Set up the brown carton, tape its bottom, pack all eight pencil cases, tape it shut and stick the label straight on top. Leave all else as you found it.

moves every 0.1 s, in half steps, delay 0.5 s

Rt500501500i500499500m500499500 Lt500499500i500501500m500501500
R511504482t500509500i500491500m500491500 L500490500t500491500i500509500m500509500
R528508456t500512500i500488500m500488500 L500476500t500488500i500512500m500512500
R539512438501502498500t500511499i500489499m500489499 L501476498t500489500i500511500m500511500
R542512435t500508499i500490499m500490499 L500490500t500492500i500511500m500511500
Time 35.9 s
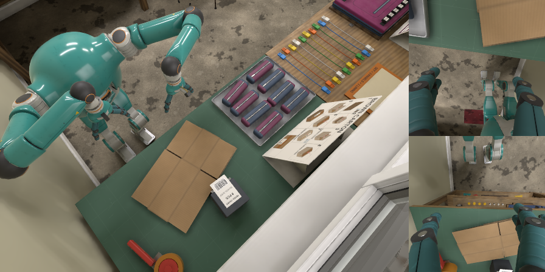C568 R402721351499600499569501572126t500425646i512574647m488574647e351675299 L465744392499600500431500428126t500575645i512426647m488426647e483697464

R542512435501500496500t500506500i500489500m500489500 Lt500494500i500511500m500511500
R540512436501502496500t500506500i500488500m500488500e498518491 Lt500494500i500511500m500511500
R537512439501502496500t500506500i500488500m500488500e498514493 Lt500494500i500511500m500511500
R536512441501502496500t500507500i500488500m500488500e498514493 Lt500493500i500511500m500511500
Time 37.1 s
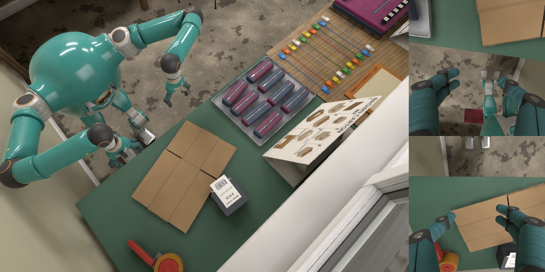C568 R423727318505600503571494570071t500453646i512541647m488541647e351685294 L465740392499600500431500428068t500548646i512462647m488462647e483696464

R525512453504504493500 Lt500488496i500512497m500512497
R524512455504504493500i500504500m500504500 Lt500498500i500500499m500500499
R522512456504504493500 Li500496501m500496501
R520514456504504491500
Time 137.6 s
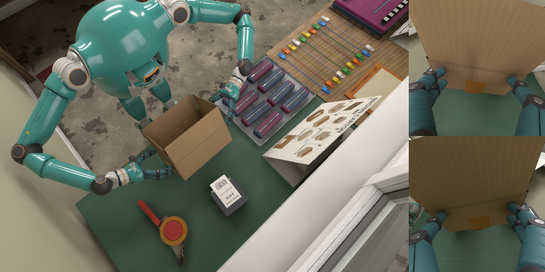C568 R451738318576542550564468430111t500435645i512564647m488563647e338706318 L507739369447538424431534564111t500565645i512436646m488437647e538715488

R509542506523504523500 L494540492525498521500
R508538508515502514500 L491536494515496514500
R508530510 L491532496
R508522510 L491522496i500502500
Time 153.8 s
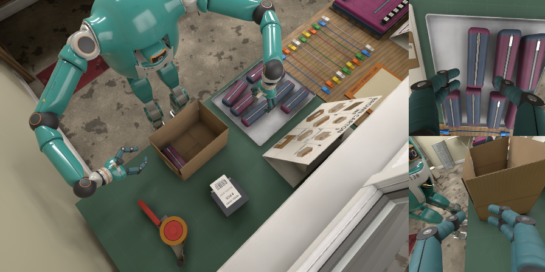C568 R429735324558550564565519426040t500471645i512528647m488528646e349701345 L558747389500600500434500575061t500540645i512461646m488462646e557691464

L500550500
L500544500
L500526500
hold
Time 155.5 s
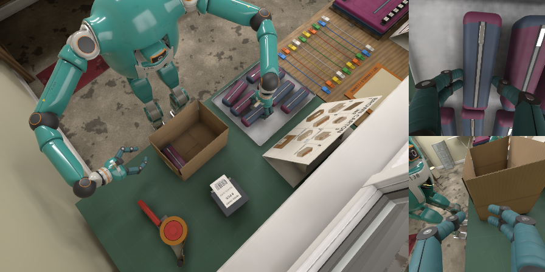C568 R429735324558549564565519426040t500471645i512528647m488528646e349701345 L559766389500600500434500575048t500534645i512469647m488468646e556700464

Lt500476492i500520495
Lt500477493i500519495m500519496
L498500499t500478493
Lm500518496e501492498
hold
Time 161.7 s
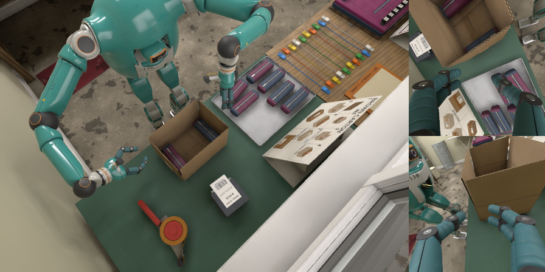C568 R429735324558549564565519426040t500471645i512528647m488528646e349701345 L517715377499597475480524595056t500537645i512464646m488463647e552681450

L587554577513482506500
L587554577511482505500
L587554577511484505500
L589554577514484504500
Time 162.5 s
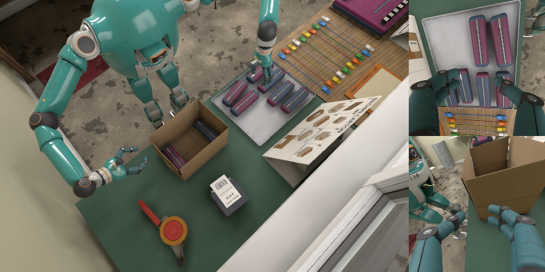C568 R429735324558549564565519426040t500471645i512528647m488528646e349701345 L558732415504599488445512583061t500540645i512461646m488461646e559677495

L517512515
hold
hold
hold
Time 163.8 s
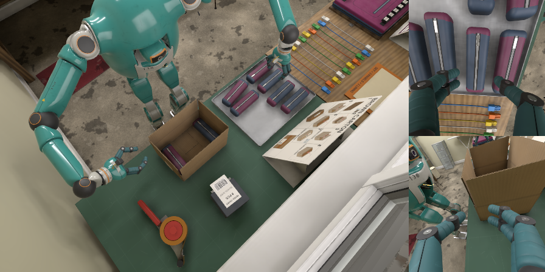C568 R429735324558549564565519426040t500471645i512528647m488528646e349701345 L581753435500600500433500574061t500540645i512461646m488461646e557679504

L500500500
Lt500496500i500504500m500504500
Lt500493500i500507500m500507500
Lt500492499
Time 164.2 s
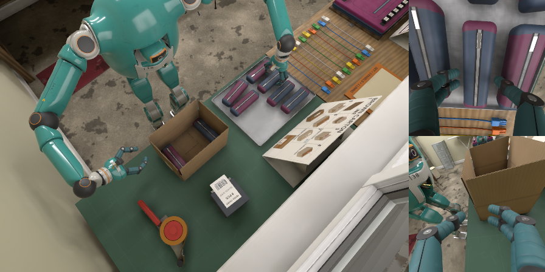C568 R429735324558549564565519426040t500471645i512528647m488528646e349701345 L581764435500600500433500574061t500540645i512461646m488461646e558683502

Lt500498500i500502500m500502500
Li500505500m500505500
Lt500491499i500507499m500507499
Lt500478494i500516496m500516496
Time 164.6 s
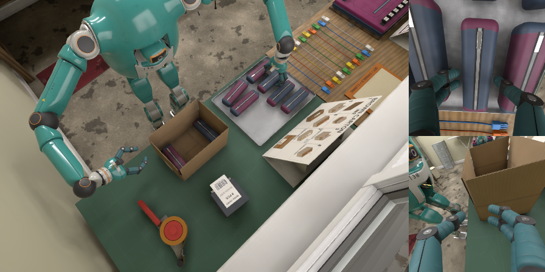C568 R429735324558549564565519426040t500471645i512528647m488528646e349701345 L581766435500600500433500574058t500538645i512463647m488463647e558684502

Lt500467488i500523493m500523493
Lt500470489i500522494m500522494
Lt500471490
Lt500473491
Li500521495m500521495
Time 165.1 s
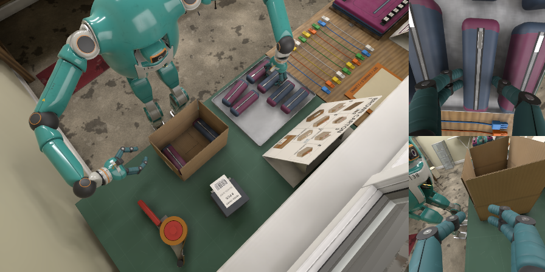C568 R429735324558549564565519426040t500471645i512528647m488528646e349701345 L581766435500600500433500574048t500534645i512468647m488468647e558684502

Lt500474492i500520495m500520495
hold
Lt500475492
hold
Li500519495m500519495
L500492500
L500454500
L495412497
L474400481496504499500
L451408460494510498500
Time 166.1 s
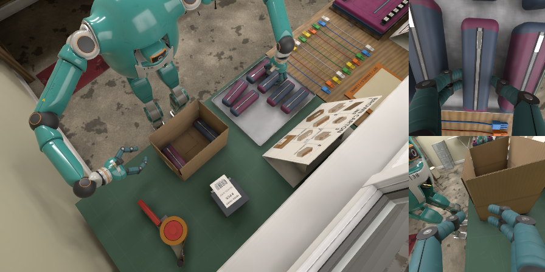C568 R429735324558549564565519426040t500471645i512528647m488528646e349701345 L581766435500600500433500574046t500532645i512469646m488469646e558684502

L428418435491516496500
L408426418487518494500
L399430411487520494500e511504451
L397430411487520494500e511506435
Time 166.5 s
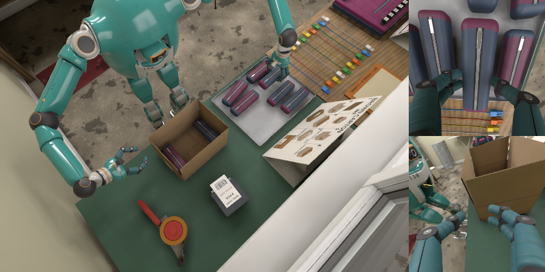C568 R429735324558549564565519426040t500471645i512528647m488528646e349701345 L580756434500600500433500574046t500532645i512469646m488469646e557679504

L398428409487520494500
L400428409487520494500
L398438409488522497500
L398444407488524499500
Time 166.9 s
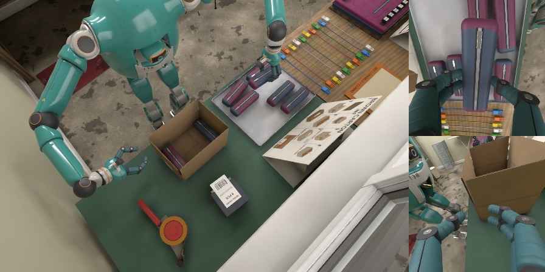C568 R429735324558550564565519426040t500471645i512528647m488528646e349701345 L563736419504600491443509582045t500532645i512469646m488469646e557676501

L395458404492530500500e479500383
L394474402495534503500
L393488397498538506500
L391498395502542507500
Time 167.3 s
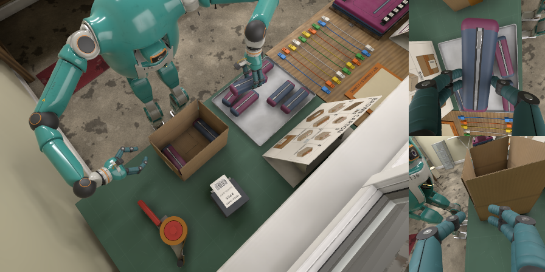C568 R429735324558550564565519426040t500471645i512528647m488528646e349701345 L541720399506598481457520588045t500532645i512469646m488469646e559678483

L391498395502544507500
L391500395502544507500
L395506398500546506500
L403518406499548504500e409496414
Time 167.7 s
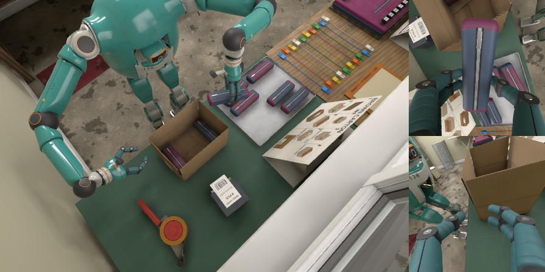C568 R429735324558550564565519426040t500471645i512528647m488528646e349701345 L521712380502597476475524594045t500532645i512469646m488469646e555679457

L428552427494556498500e432514443
L455586451487564494500
L477614471483566495500
L488626482480558499500
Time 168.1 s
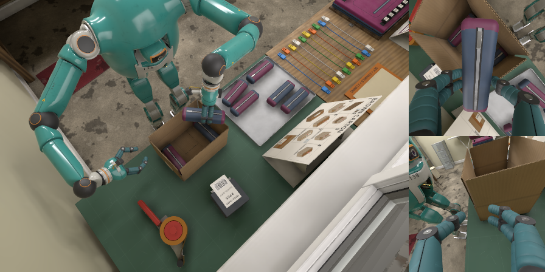C568 R429735324558550564565519426040t500471645i512528647m488528646e349701345 L497712358489597480505521598045t500532645i512469646m488469646e539680430

L494634490475536508500
L495628495475514516500e528592543
L499608498484504514500
L497582497
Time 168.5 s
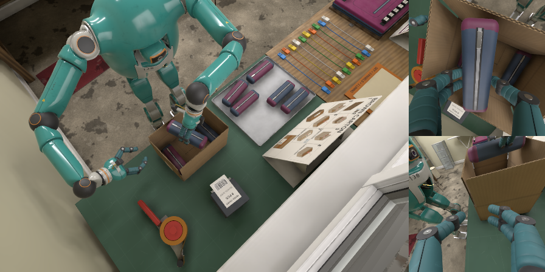C568 R429735324558549564565519426040t500471645i512528647m488528646e349701345 L479726341481597483550524583045t500532645i512469646m488469646e524684416

L489554489
L484528483t500481495i500515497m500515497
L489510489t500494499i500505499m500505499
Lt500501500i500499500m500499500
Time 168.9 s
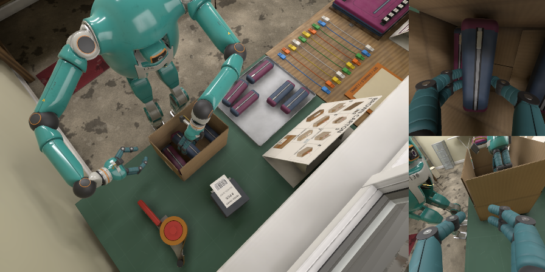C568 R429735324558550564565519426040t500471645i512528647m488528646e349701345 L477753339470592473565540564045t500532645i512469646m488469646e527703421

L501498502t500502500i500498500m500498500
L503498503t500502500i500497500m500497500
Lt500502500i500497500m500497500
hold
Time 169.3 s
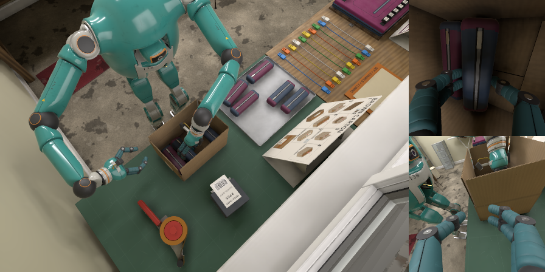C568 R429735324558550564565519426040t500471645i512528647m488528646e349701345 L474763336469591472565542564046t500532645i512469646m488468647e524710421

Li500498500
Lt500501500m500499500
Lt500501500
hold
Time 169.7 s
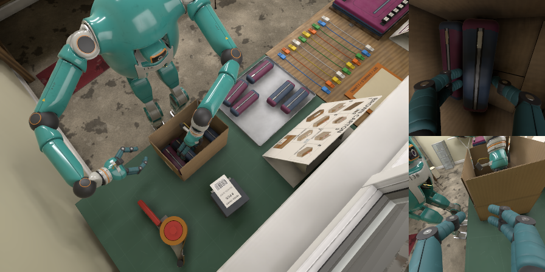C568 R429735324558550564565519426040t500471645i512528647m488528646e349701345 L475763336469591472565542564051t500535645i512466646m488466647e524710421

L500494500
L505464505
L511426511502500499500t500501500
L515390514512498487500
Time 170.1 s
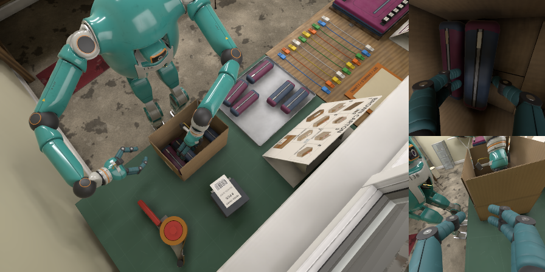C568 R429735324558549564565519426040t500471645i512528647m488528646e349701345 L475763336469591472565542564055t500536645i512464646m488464646e524710421

L515366514523494477500
L518364519526474486500e487396472
L524378525523452498500
L535396538517438507500
L542414552510432509500
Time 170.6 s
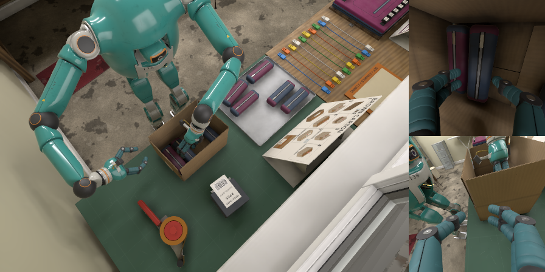C568 R429735324558549564565519426040t500471645i512528647m488528646e349701345 L476755337470591472565541564055t500537645i512464646m488464646e526706422

L558444579505436505500
L571474606500446500500
L581494623499452496500e592498607
L584500628498454493500e584492619
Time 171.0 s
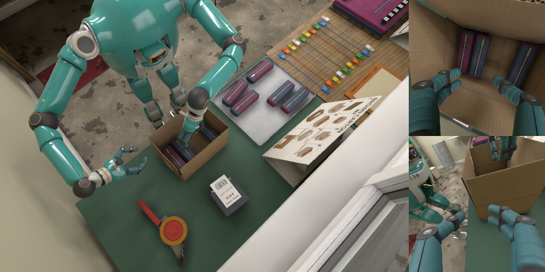C568 R429735324558549564565519426040t500471645i512528647m488528646e349701345 L480731341482597483558525577056t500537645i512464646m488464646e525686417

L586502630498454493500e572490629
L586504628499454496500t500504500i500496500m500496500
L586512622503458497500
L585522616505464497500
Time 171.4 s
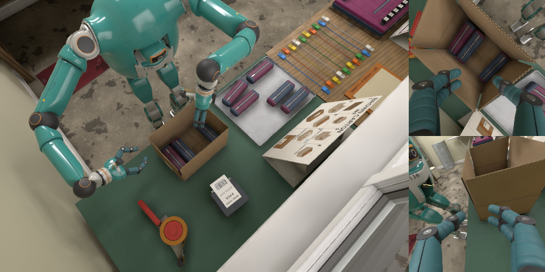C568 R429735324558549564565519426040t500471645i512528647m488528646e349701345 L493714358488597479511522597056t500537645i512464646m488464646e539682430

L584534605508472500500
L582544596512476503500
L581552592513480506500
L584554588513482506500
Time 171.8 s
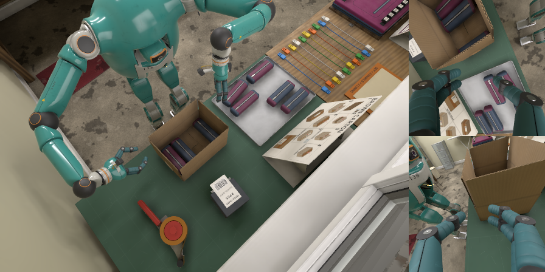C568 R429735324558549564565519426040t500471645i512528647m488528646e349701345 L512714386500597474478525594057t500538645i512463646m488463647e555680458

L585556587513482506500
L583556586513482506500
L583556586512484503500
L583556586512484503500
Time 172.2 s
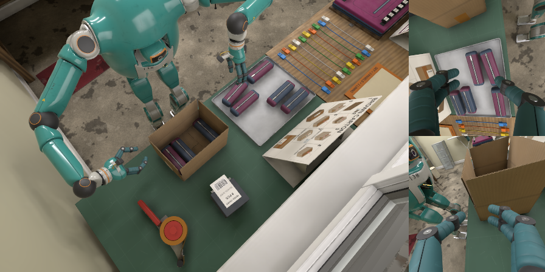C568 R429735324558549564565519426040t500471645i512528647m488528646e349701345 L528720407506598479459522588063t500541645i512460646m488461646e559677488

L583556586513482506500
L578552581511482505500
L549532550508490502500
L516510519
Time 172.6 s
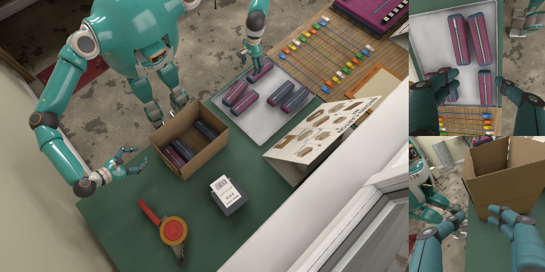C568 R429735324558549564565519426040t500471645i512528647m488528646e349701345 L548734429503599490444510582063t500541645i512460646m488460646e554668509

hold
hold
hold
hold
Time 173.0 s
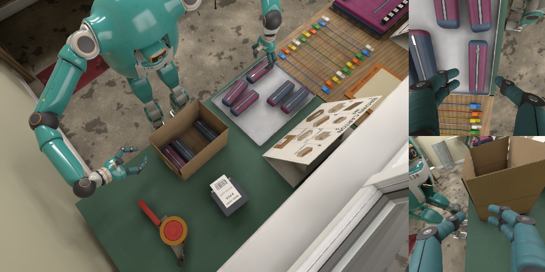C568 R429735324558549564565519426040t500471645i512528647m488528646e349701345 L564744446500600498435502576063t500541645i512460646m488460646e548661517

L499530496
L500560494500502500500
L501566496
L501554498
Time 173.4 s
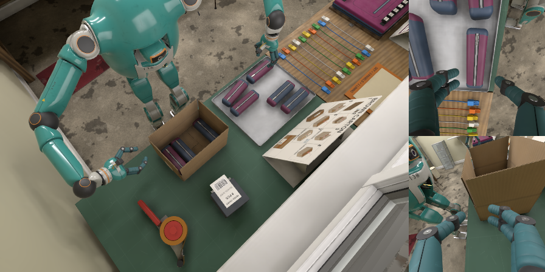C568 R429735324558549564565519426040t500471645i512528647m488528646e349701345 L568747450500600500433500574063t500541645i512460646m488460646e548660517

L498548499
L500544500
L500528500
hold
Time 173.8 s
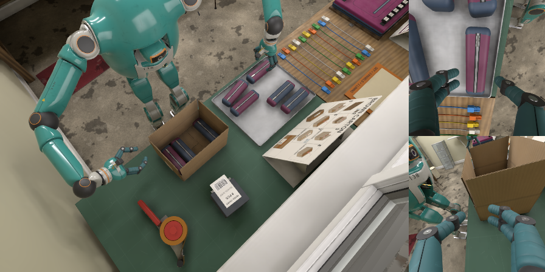C568 R429735324558550564565519426040t500471645i512528647m488528646e349701345 L568755450500600500434500575063t500541645i512460646m488460646e550664516

L500500500
Lt500496500i500504500m500504500
Lt500488500i500512500m500512500
Lt500492500i500506500m500506500
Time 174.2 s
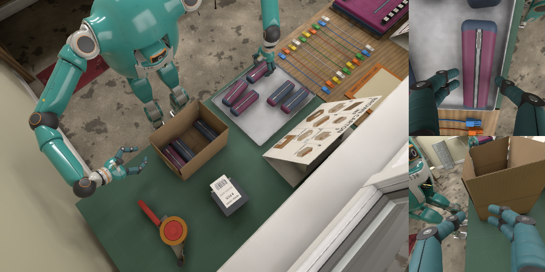C568 R429735324558550564565519426040t500471645i512528647m488528646e349701345 L568765450500600500434500575063t500541645i512460646m488460646e553671514

Lt500499500i500502500m500502500
Lt500496500i500504500m500504500
Lt500483496i500513497m500514497
Lt500472491i500522494m500522494
Lt500469489i500524493m500524493
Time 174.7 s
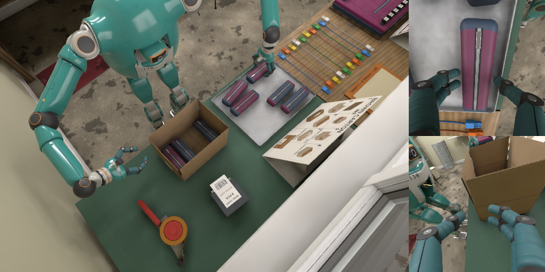C568 R429735324558550564565519426040t500471645i512528647m488528646e349701345 L568766450500600500434500575055t500537645i512464646m488464647e553671514

Lt500471490i500523494
Lt500472491i500522494m500522494
Lt500473491
Lt500474492i500521495m500521495
Lt500475492i500520495
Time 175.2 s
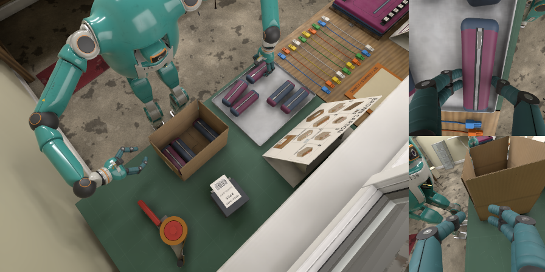C568 R429735324558549564565519426040t500471645i512528647m488528646e349701345 L568766450500600500434500575046t500532645i512469646m488469646e553671514

Lm500520495
hold
Lt500476492
hold
L500492500
L500452500
L497410505
L479400523
L460414543e448416540
L442430563e429408549
L433444573e416410550
L454466550
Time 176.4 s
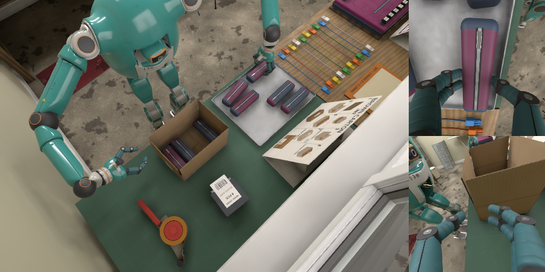C568 R429735324558550564565519426040t500471645i512528647m488528646e349701345 L568762449500600500434500575046t500532645i512469646m488469646e552669514

hold
L500502500
hold
hold
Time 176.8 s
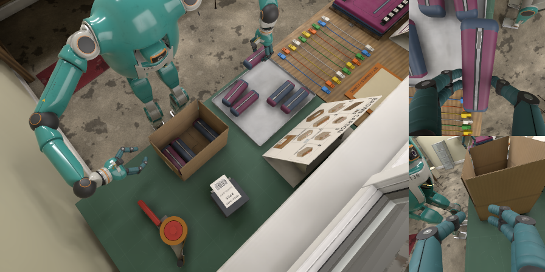C568 R429735324558549565565519426040t500471645i512528647m488528646e349702345 L560743458501600500434500575046t500532645i512469646m488469646e541650523

R494500500 L501500498 B500500502
R490500499500502500500 L501500490500502500500 B500500505
R484500498500504500500 L500500484500504500500 B500500508
R478500498500504500500 L499500479500504500500 B500500511
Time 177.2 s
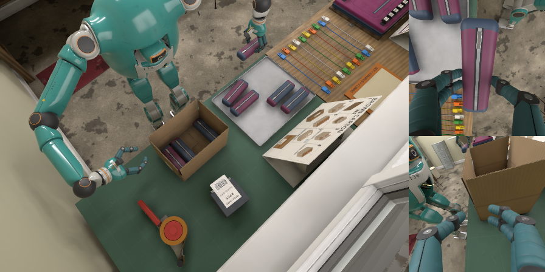C568 R429735324558549564565519426040t500471645i512528647m488528646e349701345 L554738464500600500434500575046t500532645i512469646m488469646e533643527

R471500499500506500500 L498500475500506500500 B500500513
R467500500500506500500 L498500468500508500500 B500500516
R461500498500508500500 L499498465500508500500 B500500518
R459500498500508500500 L500500463500508500500 B500500520
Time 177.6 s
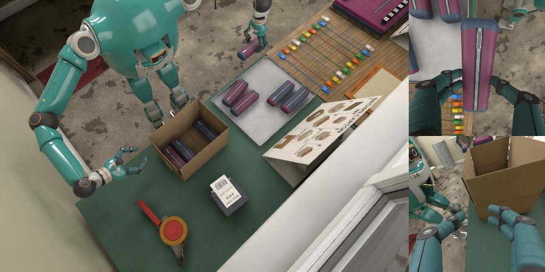C568 R429735324558549565565519427040t500471645i512528647m488528646e349701345 L554738464500600500433500575046t500532645i512469646m488469646e534644527

R457498499500508500500 L498500460500508500500 B500500522
R455500498500508500500 L499500458500508500500 B500500523
R455500498500510500500 L499500458500508500500 B500500522
R455500498500510500500 L499500458500508500500 B500500522
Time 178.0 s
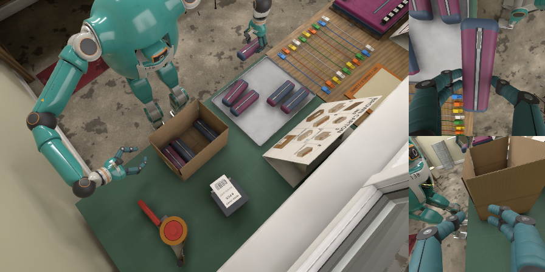C568 R429735324558550564565519426040t500471645i512528647m488528646e348700345 L554738464500600500434500575046t500532645i512469646m488469646e536648529

R457500499500508500500 L498500460500508500500 B500500521
R459502498500506500500 L500500463498508499500 B500500520
R463500499500506500500e476470512 L499500467500508500500 B500500518
R467500500500506500500 L498498468500506500500 B500500516
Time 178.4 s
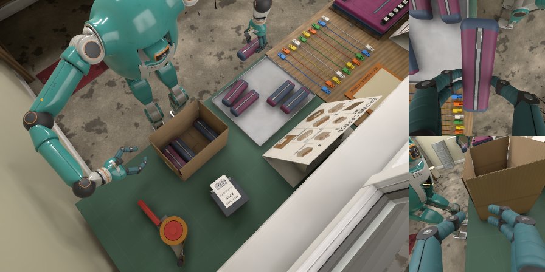C568 R429735324558550564565519426040t500471645i512528647m488528646e347696343 L554738464500600500434500575046t500532645i512469646m488469646e538655533

R473500499500506500500 L501500473500506500500 B500500514
R478502498502504501500 L499502481 B500500511
R484500498 L499500487500504500500 B500500508
R490500499500502500500 L500498492 B500500505
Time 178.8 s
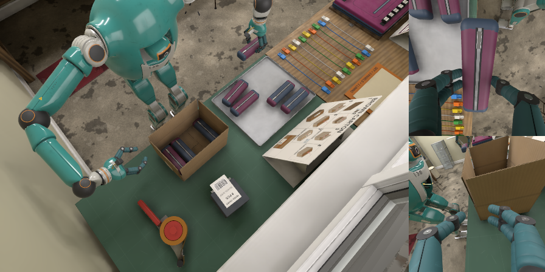C568 R429735324558550564565519426040t500471645i512528647m488528646e347691343 L554738464500600500433500575046t500532645i512469646m488469646e540664536

hold
hold
hold
R500500500 L470478442495508497500
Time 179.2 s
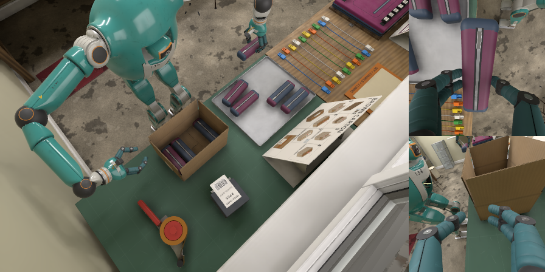C568 R429735324558549565565519427040t500471645i512528647m488528646e349686342 L554738464500600500433500575046t500532645i512469646m488469646e542669537

L441454387487518494500
L429444363485522494500
L428446365485520494500e544544371
L428446365485520494500e533526360
